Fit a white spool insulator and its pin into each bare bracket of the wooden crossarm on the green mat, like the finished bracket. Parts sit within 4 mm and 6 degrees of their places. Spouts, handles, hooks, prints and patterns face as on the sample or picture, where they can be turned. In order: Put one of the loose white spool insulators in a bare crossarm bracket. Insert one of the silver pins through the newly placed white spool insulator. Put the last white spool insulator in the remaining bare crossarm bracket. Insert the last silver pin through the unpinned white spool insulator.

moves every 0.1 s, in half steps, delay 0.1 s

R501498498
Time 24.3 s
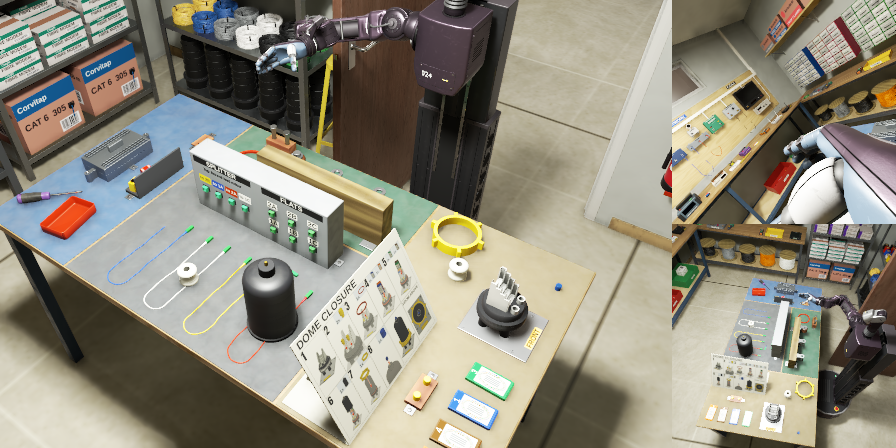C544 R460715621480516403402501521081t513490603i518589604m503590605r489590602l476588586e478739716

R504506490502498501500
R506520478504498501500
R505540461508496499500
R499558446510492498500
R499572435513492498500
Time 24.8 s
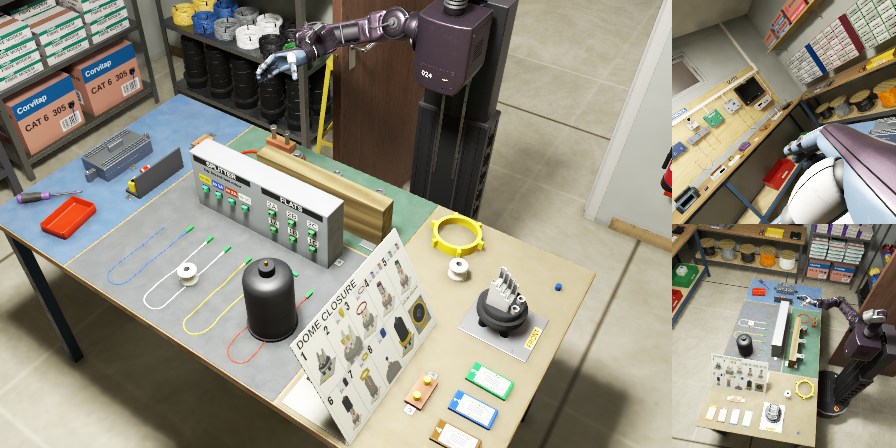C544 R460721616482520404402500518081t513490603i518589604m503590605r489590602l476588586e478743712

R500580431515492498500
R503580430517494499500e508540448
R504574435515496498500
R505558449513496498500
R506538463510498498500
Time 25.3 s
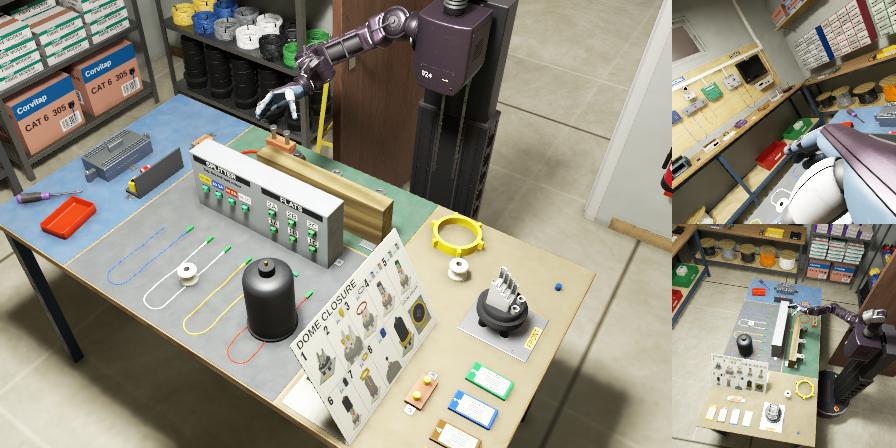C544 R460741599488533406401500513081t513490603i518589604m503590605r489590602l476588586e480755698

R504520480506500500500
hold
hold
R503498500
hold
hold
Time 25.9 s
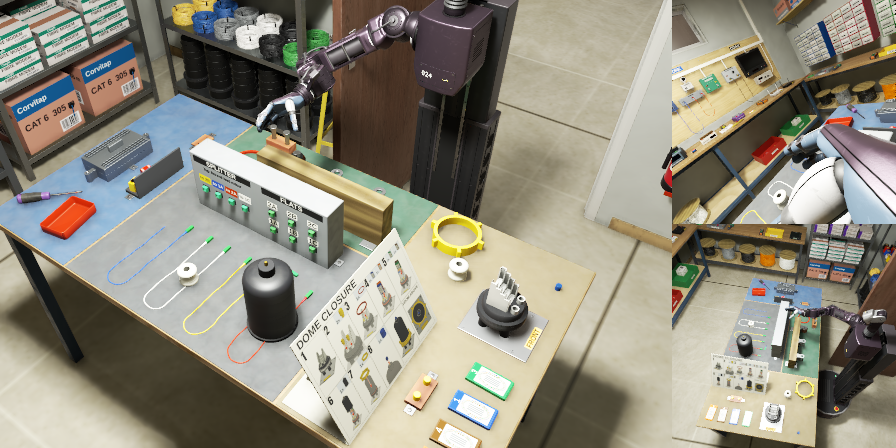C544 R460745595489536407401500512081t513490603i518589604m503590605r489590602l476588586e481758693

Ri499500500m500493500r500498500
Ri497500500m500474495r500479500l501492504
Ri496500500m501455478r501454487l503466504
Ri496500500m502457461r502451465l506448486
Rm501475464r502468455l505457464
Rm501493483r501490470l503480463
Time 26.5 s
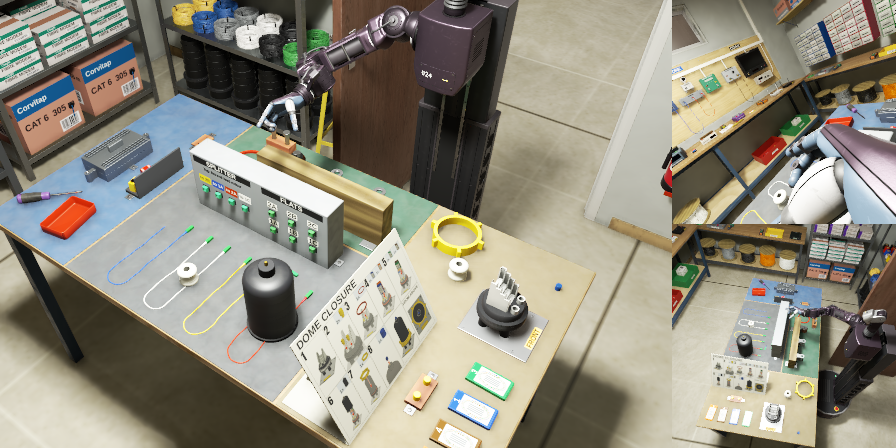C544 R460745595489536407401500512064t513490603i514589604m504544584r490544588l479552589e481758693

Rm500498494r501499487l500497478
Rm500500497r500500496
Rr500500498l500501497 E503500
Rl501500499 E518498
Rr500500499l500500499 E544494
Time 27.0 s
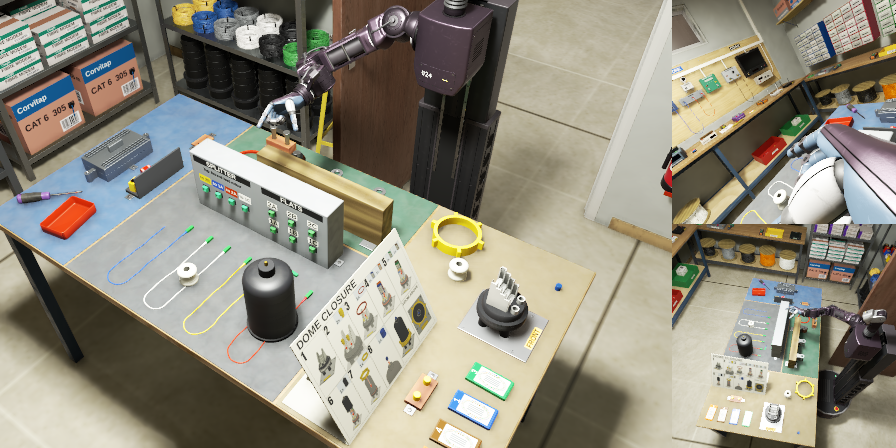C544 R460745595489536407401500512061t513489603i513589604m505537563r492534556l482533551e481758693

Rl500500499 E578489
E609484
E634481
E648479
E651479
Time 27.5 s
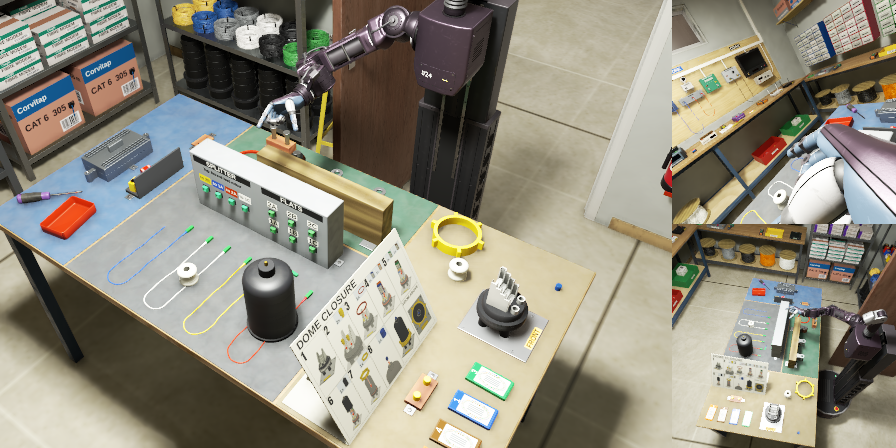C544 R460745595489536407401500512061t513489603i513589604m505537563r492534555l482533550e481758693

E640481
E619484
E589488
E553492
hold
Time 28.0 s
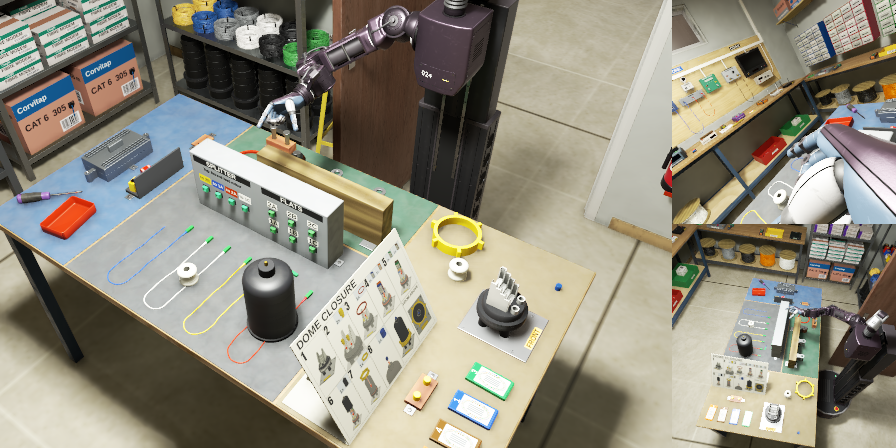C544 R460745595489536407401500512061t513489603i513589604m505537563r492534555l482533550e481758693

hold
hold
hold
hold
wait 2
B499503499
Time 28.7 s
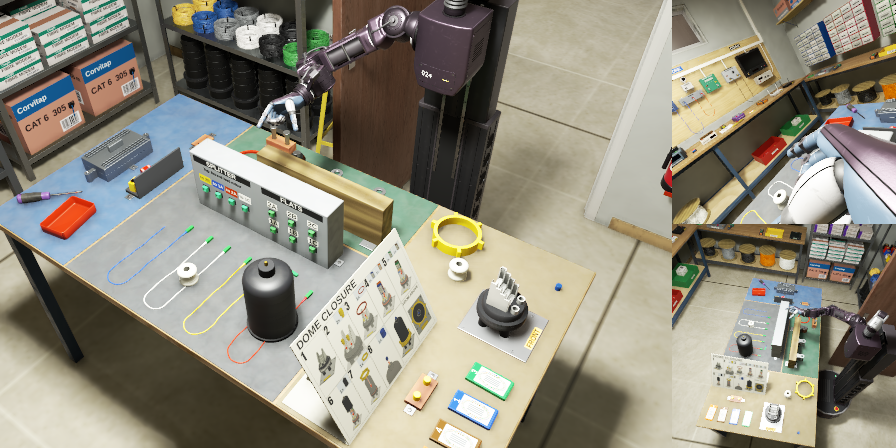C544 R460745595489536407401500512061t513489603i513589604m505537563r492534555l482533550e481758693

B497507497
B495513494
B494519492
B492525489
B490529487
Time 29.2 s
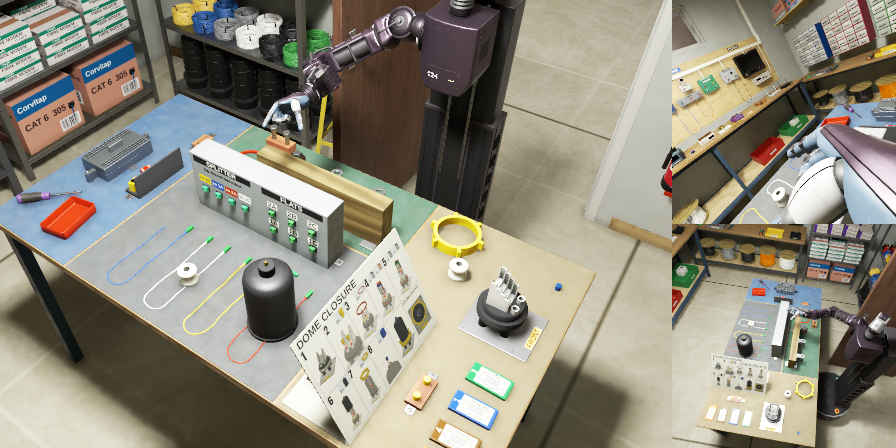C544 R465745596487536408401500514061t513489603i513589604m505537563r492534555l482533550e486758693

B488534485
B486539483
B485544480
B484547479
B482552477
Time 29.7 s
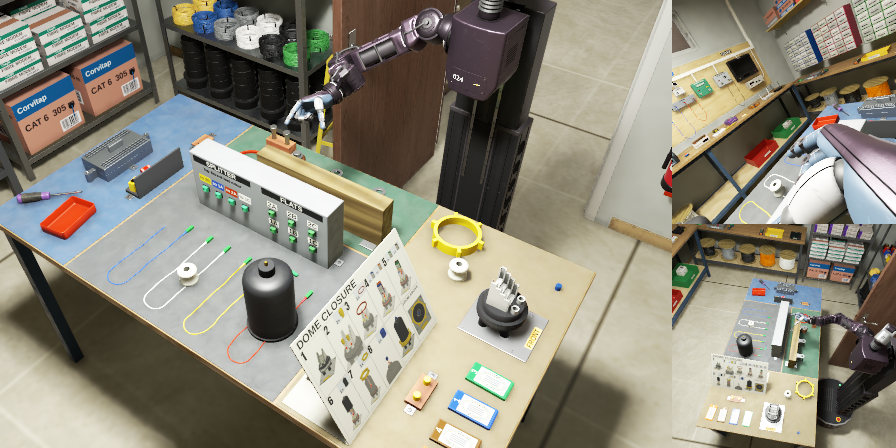C544 R480745598481536409402500520061t513489603i513589604m505537563r492534555l482533550e507758694

B481555476
B481558474
B480561473
B479564472
B478566471
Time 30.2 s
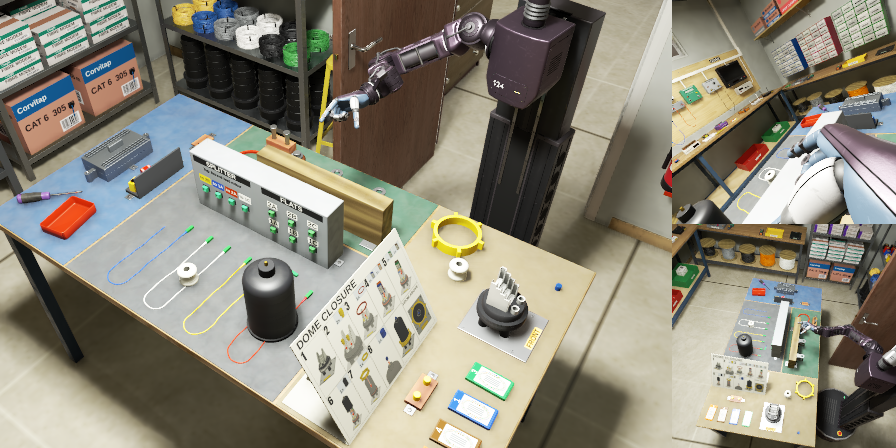C544 R504745600472536411405500530061t513489603i513589604m505537563r492534555l482533550e539758693

B477569470
B476570469
B477570469
B476571468
B477570469
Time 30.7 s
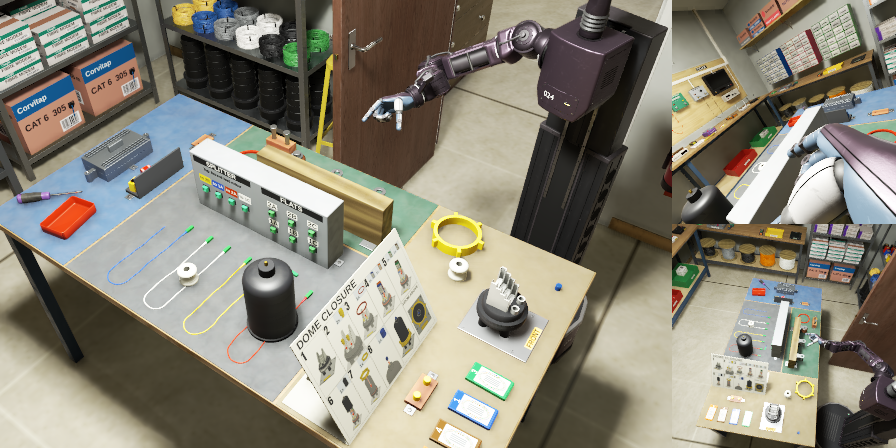C544 R533745599462536415409500540061t513489603i513589604m505537563r492534555l482533550e578758687

B477570469
B477570469
B477569470
B477568470
B478566471
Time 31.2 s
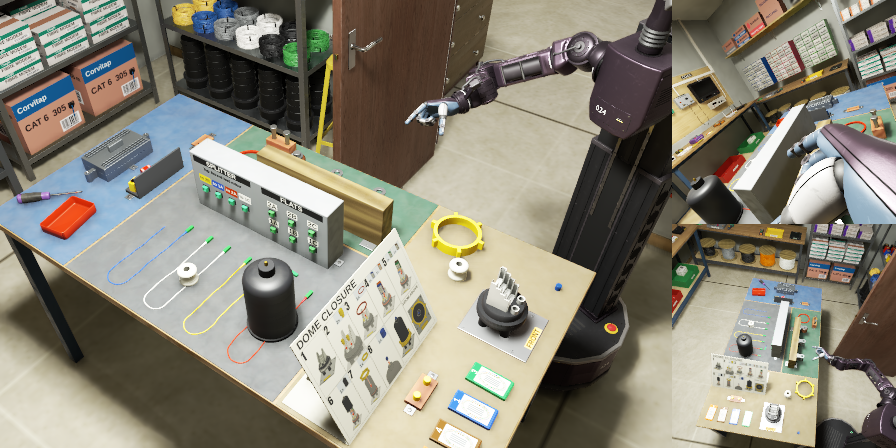C544 R562745594453536419414500551061t513489603i513589604m505537563r492534555l482533550e616758677

B479563472
B480559474
B481556475
B482553477
B483549478
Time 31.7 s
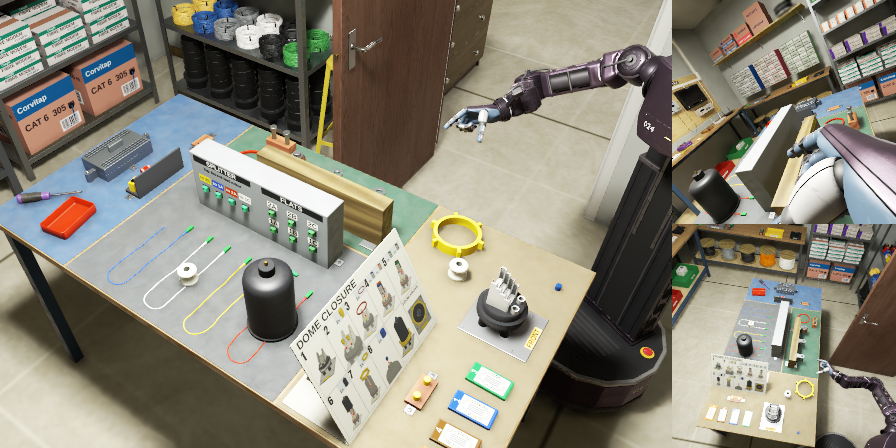C544 R586745588445536425419500559061t513489603i513589604m505537563r492534555l482533550e649758665

B485545480
B487540483
B488536485
B489531486
B491526488
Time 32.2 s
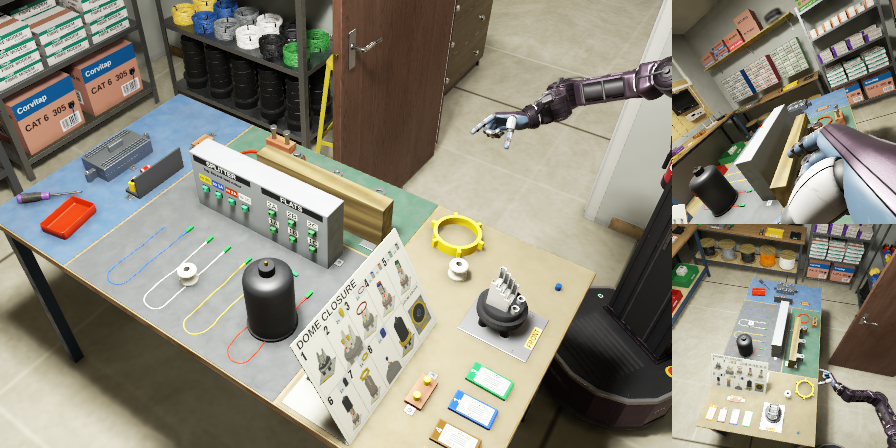C544 R602745581440536429423500564061t513489603i513589604m505537563r492534555l482533550e672758654

B493520491
B494514494
B496509496
hold
B501502499
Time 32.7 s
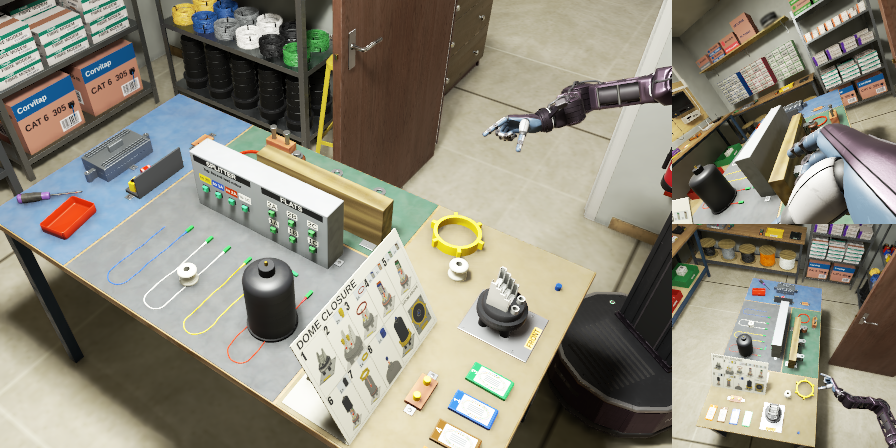C544 R608745579438536430425500566061t513489603i513589604m505537563r492534555l482533550e681758649

B502504498
B503508496
R504498493 B504511495
B506515493
B507518492
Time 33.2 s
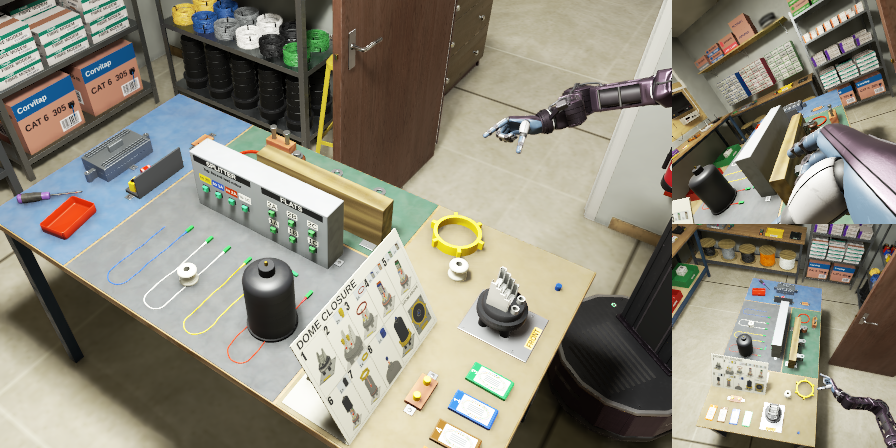C544 R608745577437536431426500567061t513489603i513589604m505537563r492534555l482533550e682758646

B509521490
B510524489
B511527487
B512529486
B514532485
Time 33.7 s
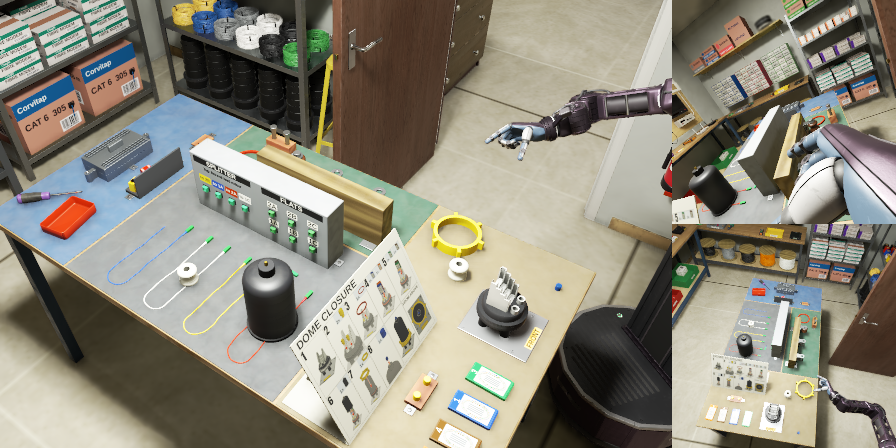C544 R608745570434536434429500570061t513489603i513589604m505537563r492534555l482533550e684758636

B516536483
B517540481
B518542480
B518544480
B519546479
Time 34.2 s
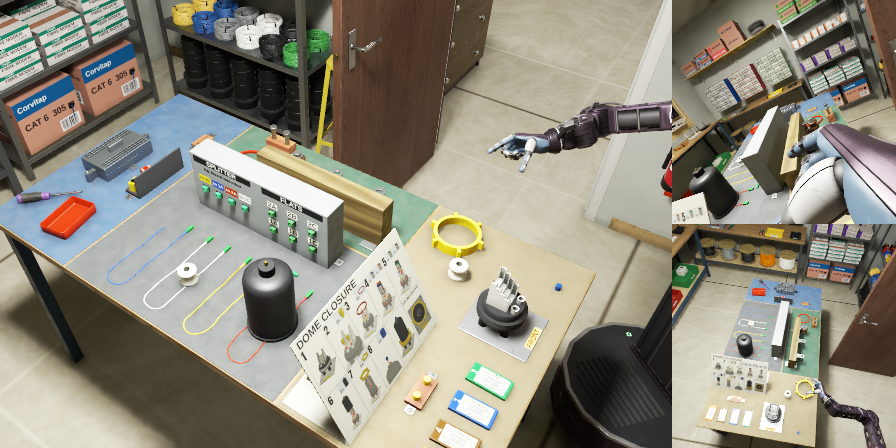C544 R607745558430536438434500575061t513489603i513589604m505537563r492534555l482533550e687758620

B521548477
B522551475
B523553475
B524556474
B525558473
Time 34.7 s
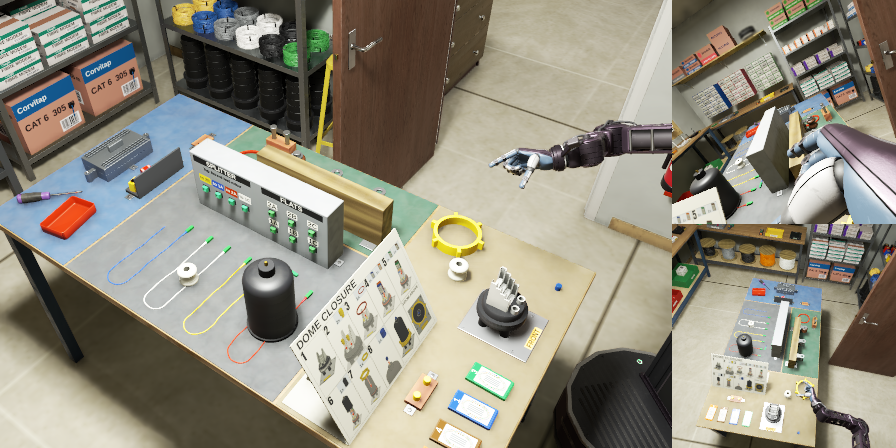C544 R605745543425536445441500581061t513489603i513589604m505537563r492534555l482533550e690758598

B526560472
B526560471
B527562470
B528564470
B529566469
